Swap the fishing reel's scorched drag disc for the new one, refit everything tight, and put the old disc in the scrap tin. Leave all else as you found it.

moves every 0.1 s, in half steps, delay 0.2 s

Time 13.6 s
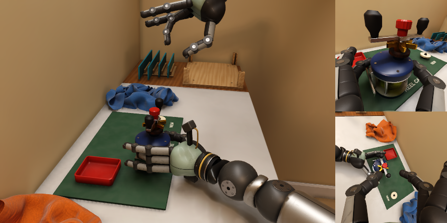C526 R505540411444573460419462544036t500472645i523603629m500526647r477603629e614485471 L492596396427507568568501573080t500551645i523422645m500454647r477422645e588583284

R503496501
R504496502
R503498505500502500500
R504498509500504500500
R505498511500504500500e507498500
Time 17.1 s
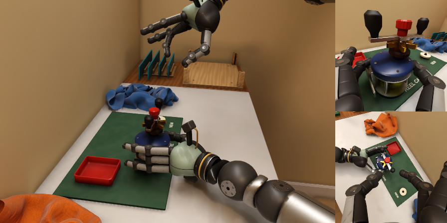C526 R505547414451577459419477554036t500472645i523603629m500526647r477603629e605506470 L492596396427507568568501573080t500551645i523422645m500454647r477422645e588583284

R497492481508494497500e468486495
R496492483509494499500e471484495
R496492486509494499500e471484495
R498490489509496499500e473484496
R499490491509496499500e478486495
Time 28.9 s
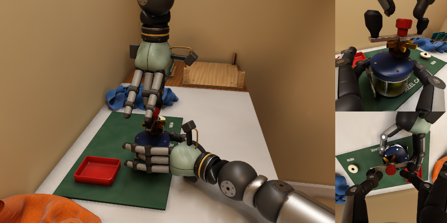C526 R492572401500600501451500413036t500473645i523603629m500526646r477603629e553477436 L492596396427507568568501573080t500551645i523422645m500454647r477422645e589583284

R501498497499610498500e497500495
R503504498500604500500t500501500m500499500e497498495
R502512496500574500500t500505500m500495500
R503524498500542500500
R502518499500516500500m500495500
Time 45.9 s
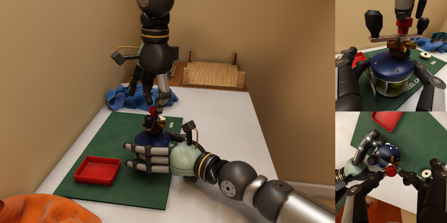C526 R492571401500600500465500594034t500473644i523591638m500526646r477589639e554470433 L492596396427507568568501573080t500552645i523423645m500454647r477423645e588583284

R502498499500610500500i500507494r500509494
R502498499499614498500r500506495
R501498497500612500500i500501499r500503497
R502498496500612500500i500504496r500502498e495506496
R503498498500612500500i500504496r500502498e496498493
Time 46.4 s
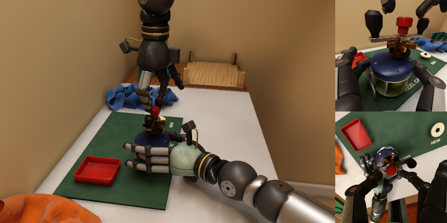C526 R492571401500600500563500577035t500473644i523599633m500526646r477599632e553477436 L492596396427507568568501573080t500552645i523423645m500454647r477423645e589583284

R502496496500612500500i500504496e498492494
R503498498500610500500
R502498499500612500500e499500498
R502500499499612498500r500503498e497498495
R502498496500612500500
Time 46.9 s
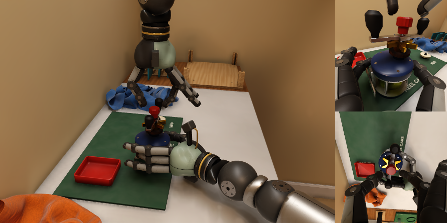C526 R492571401500600500598500482035t500473644i523599632m500526646r477598633e553476436 L492596396427507568568501573080t500552645i523423645m500454647r477423645e589583284

R503498498500612500500r500504496e498500497
R503498498500610500500r500503497
R502496496500610500500e497498495
R502498499499614498500
R502496499500612500500e498500497
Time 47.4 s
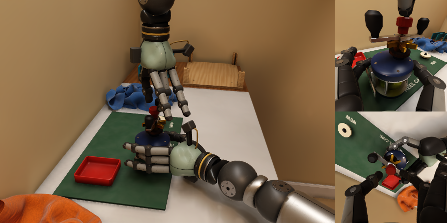C526 R492571401500600500533500406035t500473644i523599632m500526646r477602630e553476436 L492596396427507568568501573080t500552645i523423645m500454647r477423645e589583284

R503498498500612500500e498498497
R502496496498612501500e498498497
R503498498500612500500e498500497
R503498498500612500500
R501500497500612500500e498500497
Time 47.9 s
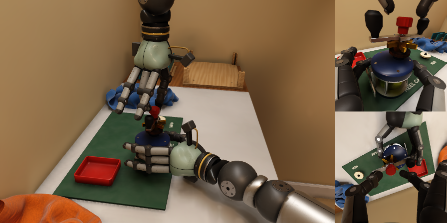C526 R492571401500600500434500425035t500473644i523599632m500526646r477602629e553476436 L492596396427507568568501573080t500552645i523423645m500454647r477423645e589583284

R502504499497604499500i500503497m500499500
R502512496500574500500t500504500m500496500
R503524498500540500500t500507500
R502518496500516500500t500509500m500496500
Rt500504500m500496500e497500495
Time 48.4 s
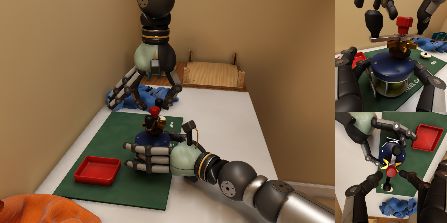C526 R492574401500600500400500494030t500475644i523599633m500523646r477602629e553479436 L492596396427507568568501573080t500552645i523423645m500454647r477423645e589583284

Rt500504500m500496500
Rt500498500m500496500
R502498499500496500500t500504499m500494498
R502498499500474500500t500513495i500501499m500481492r500495504
R503498498500444500500t500522491i500498502m500471485r500494505
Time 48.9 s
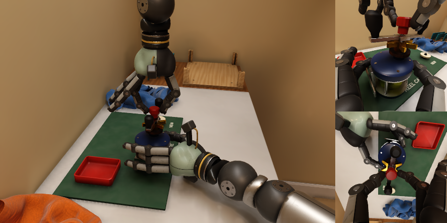C526 R492575401500600500400500495023t500478645i523599633m500520646r477602629e553479436 L492596396427507568568501573080t500552645i523423645m500454647r477423645e588583284

R502496496501414502500t500522490i500495504m500469484r500494505e499482491
R502496496501396502500t500522490i500494504m500469484r500494505
R502496496501388502500i500495504r500494505
R502496496500386500500t500521491i500495503r500493505e497478485
R501496497500386500500i500494504r500493504e495488489
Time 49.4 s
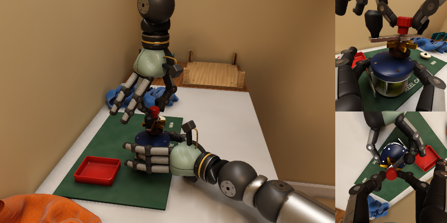C526 R492576401500600500435500424019t500481644i523592638m500518645r477594636e553475435 L492596396427507568568500573080t500552645i523423645m500454647r477423645e589583284

R501496497501384502500i500495503r500493504e497498495
R503496498501386502500i500495503m500469485r500493504e497506499
R503496498501386502500r500493504
R503496498500384500500i500497502r500493503e498500497
R502496496503384501500
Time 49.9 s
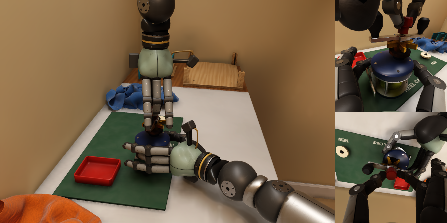C526 R492576401500600500536500407019t500481644i523585642m500518645r477584642e553473434 L492596396427507568568500573080t500552645i523423645m500454647r477423645e589583284

R502496496501386502500r500496502e495504496
R502496496501384502500i500500499
R502498499500386500500e496506498
R502496496501384502500e494512499
R502496496501384502500i500496502
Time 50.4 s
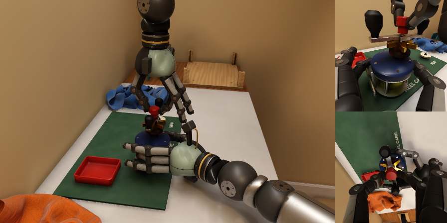C526 R492576401500600500599500489019t500481644i523583643m500518645r477578645e553473433 L492596396427507568568500573080t500552645i523423645m500454647r477423645e589583284

R503498498501386502500i500494503e497500495
R503496498501384502500e498500497
R503496498501386502500e496504498
R503498498501386502500
R503500498500384500500e496506498
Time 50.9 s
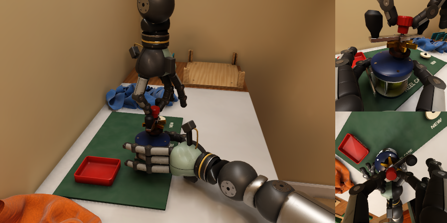C526 R492575401500600500556500583019t500481644i523578645m500518645r477578645e553473434 L492596396427507568568501573080t500552645i523423645m500454647r477423645e589583284

R501498497500386500500
R502498499501390502500
R502496496501406502500
R503498498500428500500
R503498498500460500500
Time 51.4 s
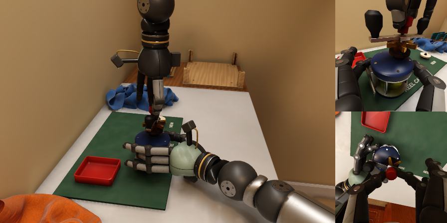C526 R492575401500600500458500591019t500481644i523578645m500518646r477578645e553470432 L492596396427507568568501573080t500552645i523423645m500454647r477423645e589583284

hold
hold
R502484499
R503472498
R512468497500502500500
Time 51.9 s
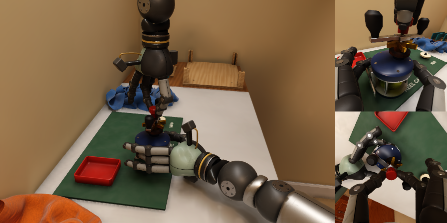C526 R492574401500600499443500582019t500481644i523578645m500518646r477578645e553469432 L492596396427507568568501573080t500552645i523423645m500454647r477423645e589583284

R529470498502506499500
R560478501502512499500
R587490501500518500500
R599504502500522500500
R600518504500522500500
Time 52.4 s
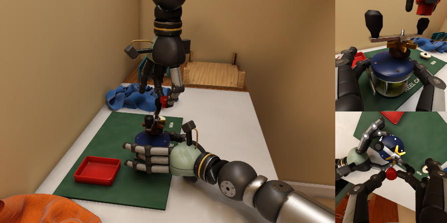C526 R504569402500600500450500587019t500481644i523578645m500518646r477578645e561465439 L492596396427507568568501573080t500552645i523423645m500454647r477423645e588583284

R587544501500518500500e531540547
R568570498500514500500e512562537
R549594499499510498500e496570524
R533602500499506498500e488578515
R519598500500504500500e482574505
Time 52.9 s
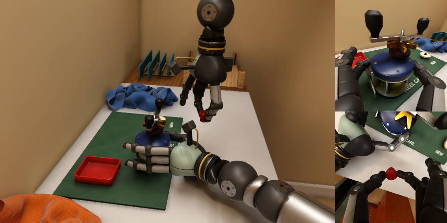C526 R525584402500600500464500593019t500481644i523578645m500518646r477578645e568477451 L492596396427507568568501573080t500552645i523423645m500454647r477423645e588583284

R511592498e484570501 Le492496498
R506568498e491558501
R503540498e494538499
R502522499e497522499
R502518499t500516494m500476490e495514496
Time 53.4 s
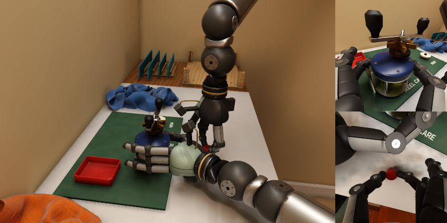C526 R528605403500600500466500594019t500481644i523578645m500518646r477578645e565493452 L492596396427507568568501573080t500552645i523423645m500454647r477423645e588583284

R503510498t500506498m500491497
R502502496t500499500m500500501
Rm500501500
Rt500499500
Rt500499500m500500499
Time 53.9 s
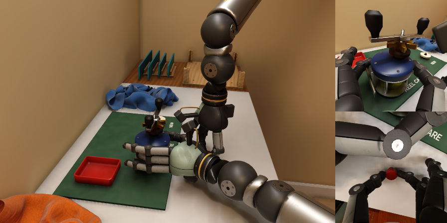C526 R528608403500600500466500594023t500480644i523578645m500520647r477578645e565495452 L492596396427507568568501573080t500552645i523423645m500454647r477423645e588583284

Rt500497500m500502499
Rt500495500m500504500
Rm500503500
R502496499i500510495r500510495
R502484499t500498500i500514492m500502500r500514492
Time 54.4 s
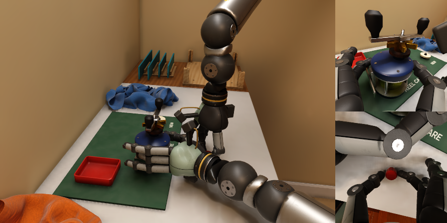C526 R528608402500600500466500594030t500476644i523578645m500523646r477578645e565495452 L492596396427507568568501573080t500552645i523423645m500454647r477423645e588583284

R502466499i500514492m500500501r500517489
R501448497i500513491r500515489
R499432498502502499500i500512491r500511492
R489410502500506500500t500500501i500510493r500507495
R477394505500512500500r500504497
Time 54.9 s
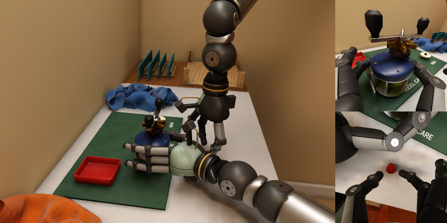C526 R527598403500600500466500594032t500474644i523596634m500524647r477598633e567490453 L492596396427507568568501573080t500552645i523423645m500454647r477423645e588583284

R458396513502522499500r500502498
R438408519502530499500m500501500e490442478
R418430525500538500500i500502498r500501499e477446465
R406452528500544500500i500502498e465470461
R409470528500544500500e459490460
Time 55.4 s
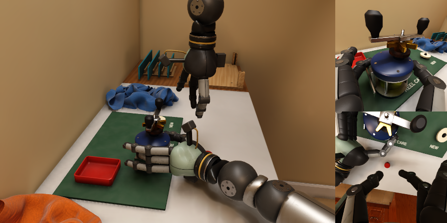C526 R513573408500600500490500599033t500474645i523601631m500524647r477602629e567476450 L492596396427507568568501573080t500552645i523423645m500454647r477423645e588583284

R419484526500538500500
R447504518500526500500i500503497
R476520506501514502500t500503500i500502498m500498500
R494526502t500506500m500494500
R500526500
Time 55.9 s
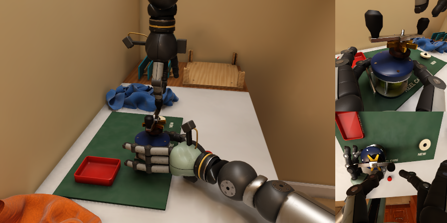C526 R495571414501600500519500598033t500474645i523601631m500525647r477602629e559476443 L492596396427507568568501573080t500552645i523423645m500454647r477423645e588583284

R503516498t500506500m500494500
Rt500506500m500494500
R502498496t500504499m500494498r500499501
Rt500512496i500500499m500483493r500496504
Rt500516492i500496503m500476488r500494505
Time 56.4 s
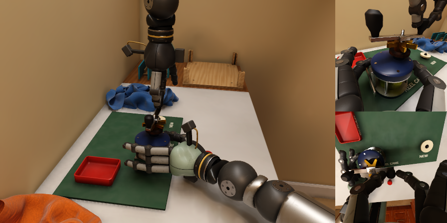C526 R495575414500600500519500598018t500481645i523600632m500517647r477602629e558478443 L492596396427507568568501573080t500552645i523423645m500454647r477423645e588583284

Rt500515493i500494505m500478490r500494505
R503494498t500517493i500495504m500477489r500494505
R503484498t500519492i500496503m500473487r500494505
R503470498t500517493m500475489r500493505
R502462499500502500500t500512496i500497502m500483494r500494504
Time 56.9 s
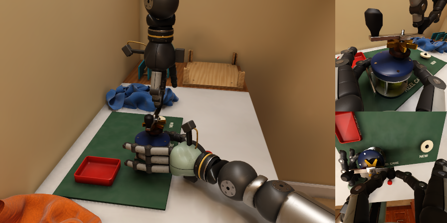C526 R495574414500600500519500598014t500483644i523592638m500515646r477595636e559478443 L492596396427507568568501573080t500552645i523423645m500454647r477423645e588583284

R504460502500508500500t500510497m500486495
R505476516500526500500t500512496m500483493r500496503
R511498531500548500500t500513495i500499500m500481492r500495503
R515524548500568500500t500514494i500499501m500480491r500496502
R514546555500578500500t500515494i500498501m500479491r500500499
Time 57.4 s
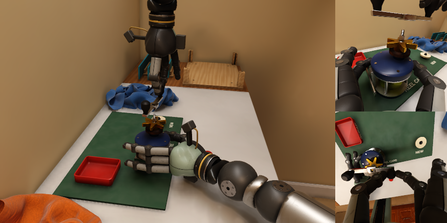C526 R496568418500600500538500592015t500483645i523589640m500515646r477587641e561476445 L492596396427507568568501573080t500552645i523423645m500454647r477423645e588583284

R513574546499568498500i500496502m500478490r500499500
R510596534500552500500i500498501r500496502e498550511
R508602519501532502500t500514494i500497501m500479491r500494503
R505596508501518502500i500497502m500480491
R504572502
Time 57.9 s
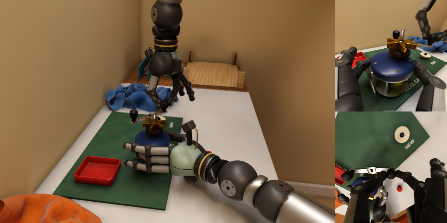C526 R498589429500600500581500559014t500483645i523585642m500515646r477582643e563488450 L492596396427507568568501573080t500552645i523423645m500454647r477423645e588583284

R502544499i500496502m500480492r500497501
R502526496t500513495i500499500
R502518496500500500500t500510496i500501499m500485494
R501510497t500503499i500502499m500495498r500501500
R502502499t500499500m500501500r500502499
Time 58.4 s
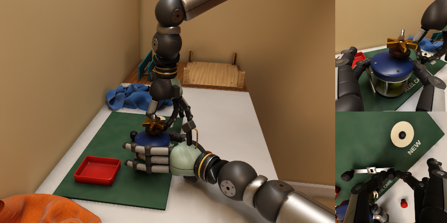C526 R499603430500600500583500556015t500483645i523581644m500515646r477578645e561495449 L492596396427507568568501573080t500552645i523423645m500454647r477423645e588583284

R503498498
R503498498t500499500
Rt500499500m500500499
Rt500497500m500502500
Rt500493500i500506496m500507500r500508496
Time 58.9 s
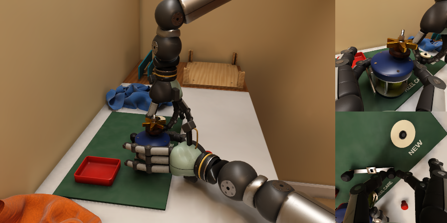C526 R499603430500600500583500556019t500481645i523583643m500517646r477579644e561496449 L492596396427507568568501573080t500552645i523423645m500454647r477423645e588583284

Rt500493499i500513492m500507500r500515491
Rt500495500i500513491r500516490
Ri500512491m500502500r500515490
R502492499i500505495r500510493
R502478499i500509493r500506495
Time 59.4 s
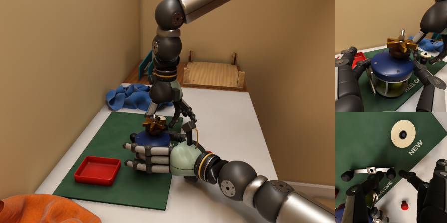C526 R499603430500600500583500556032t500474645i523595636m500524646r477596635e561496449 L492596396427507568568501573080t500552645i523423645m500454647r477423645e588583284

R502462496t500497500m500503500
R501442494t500493500m500507500r500501499
R501424490500498500500i500504496r500504496
R500406481500496500500r500504496
R497404466500492500500i500502498e497450488
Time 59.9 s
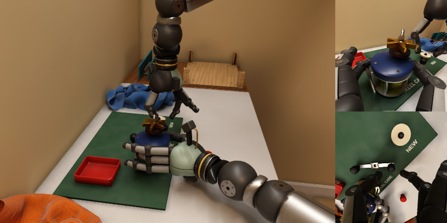C526 R498591429500600500583500556042t500470645i523601631m500529646r477599632e563490450 L492596396427507568568501573080t500552645i523423645m500454647r477423645e588583284

R492420448500488500500r500504496e484454475
R487446429502482499500i500503498r500504496e471454459
R483474411502476499500i500504496r500504496e459468448
R481496405500476500500i500502498e456486447
R485514419500480500500
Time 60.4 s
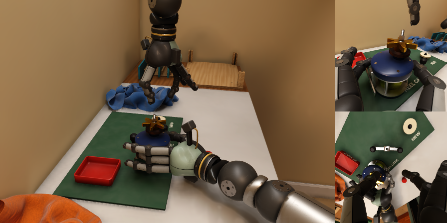C526 R495574414500600500574500567046t500467645i523601630m500531646r477599632e559478443 L492596396427507568568501573080t500552645i523423645m500454647r477423645e588583284

R492524443500486500500
R497530473r500504496
R501532490498498501500t500503500m500498500
R503532498t500506500m500494500
R502522499t500510500m500491500
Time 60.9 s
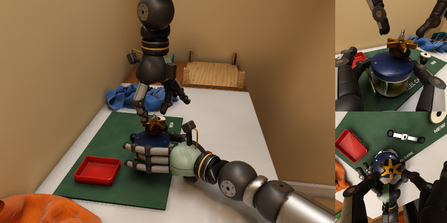C526 R492581401500600500566500575046t500467645i523603629m500531646r477598633e552481436 L492596396427507568568501573080t500552645i523423645m500454647r477423645e588583284

R502510499t500511500m500489500
Rt500504499i500499501m500494499r500504497
Rt500510497i500495504m500485495r500501499
Rt500514494i500494505m500479491r500497502
R503498498500494500500i500494505m500480492r500493505
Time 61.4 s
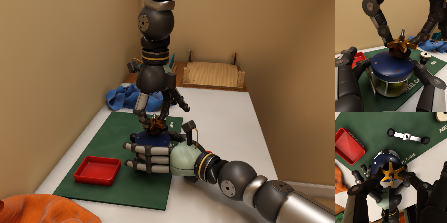C526 R492584401500600500566500575028t500476645i523601630m500522646r477600632e551483436 L492596396427507568568501573080t500552645i523423645m500454647r477423645e588583284

R502496496500482500500t500516495i500494505m500479493r500494505
R502496496502464499500t500516495i500494505m500478492r500493505
R503496498503440501500t500518494i500493505m500475490r500493504
R503496498501432502500t500511497i500497502m500485495r500497502
R503498498500446500500t500502499i500502498m500497499r500504498
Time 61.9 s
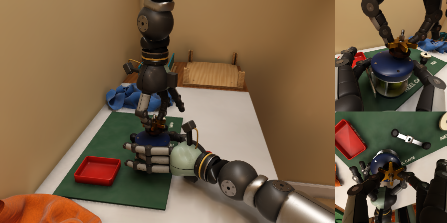C526 R492584401500600500544500590025t500477644i523592638m500520646r477590639e551481435 L492596396427507568568501573080t500552645i523423645m500454647r477423645e588583284

R503498498500464500500t500499500i500505496m500501500r500506496
Rt500499500
R502498499t500499500m500501500
R503498501t500499500
R502498503t500495500m500504500
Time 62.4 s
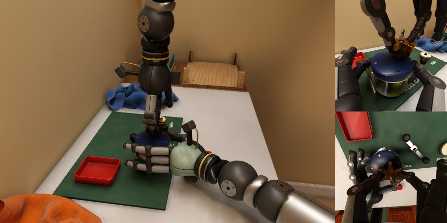C526 R492584401500600500516500599028t500476645i523595635m500522646r477594636e551480434 L492596396427507568568501573080t500552645i523423645m500454647r477423645e588583284

R504498507t500490500i500503497m500510500r500504497
R504498507t500486499i500505496m500514500r500506496
R504498507t500483499i500506495m500513500r500506495
R506498506t500485499r500504496
R512498504t500495500i500503498r500503497
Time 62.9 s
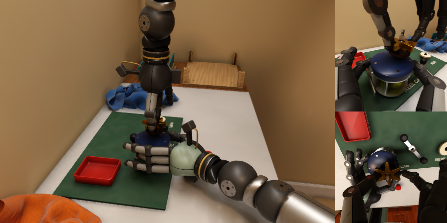C526 R493584403500600500516500599053t500463644i523599632m500534646r477600632e552480435 L492596396427507568568501573080t500552645i523423645m500454647r477423645e588583284

R522498505t500501501m500502501
R533496510t500504501i500501499r500504496
R536496522r500504496
R529498541t500504501
R512498552t500504501i500503497r500504496e520516527
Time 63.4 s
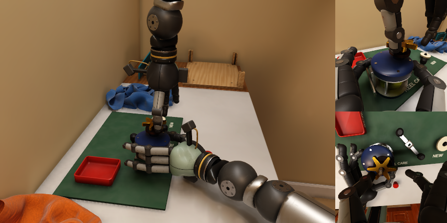C526 R499584407500600500517500599063t500458645i523601631m500539647r477599633e556479441 L492596396427507568568501573080t500552645i523423645m500454647r477423645e588583284

R484496553t500505500i500504496
R459496539t500506500i500504496
R443496511
R445498481r500504496
R462496456
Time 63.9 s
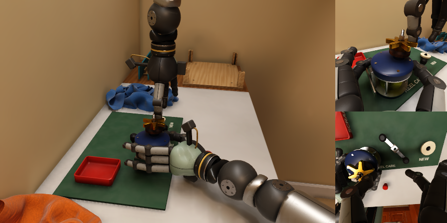C526 R493584418500600500516500599059t500462645i523599632m500539647r477598633e556482442 L492596396427507568568500573080t500552645i523423645m500454647r477423645e588583284

R484496443
R515498442t500498500
R540498455t500496500r500504496
R560498478t500495499
R563498505t500496499
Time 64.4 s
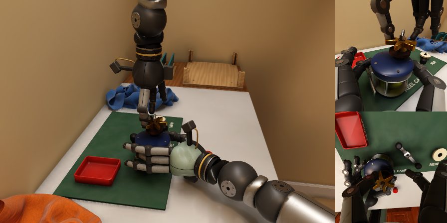C526 R490584405500600500517500599057t500463645i523599632m500539647r477598633e552482436 L492595396427507568568501573080t500552645i523423645m500454647r477423645e588583284

R551498534t500497499
R527498549r500504496
R497498554
R470496546t500502500
R450496526t500504501
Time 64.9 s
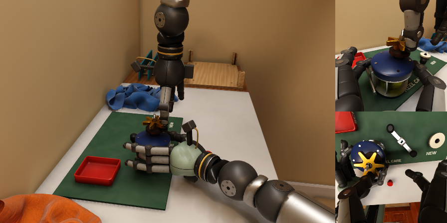C526 R500584414500600500516500599065t500456644i523599632m500539647r477598633e560482445 L492595396427507568568501573080t500552645i523423645m500454647r477423645e588583284

R440496496r500504496
R447496466t500501501
R468496447
R498498439
R527498446t500497500
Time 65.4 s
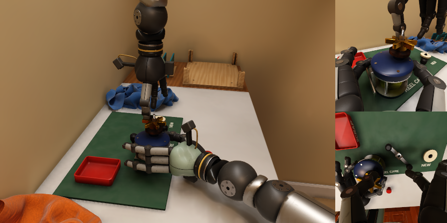C526 R487583412500600500516500599058t500463645i523599632m500539647r477597634e552483436 L492596396427507568568500573080t500552645i523423645m500454647r477423645e588583284

R551498464t500496500r500504496e515490516
R560496490
R557496518t500497500
R537498543
R512498554r500504497
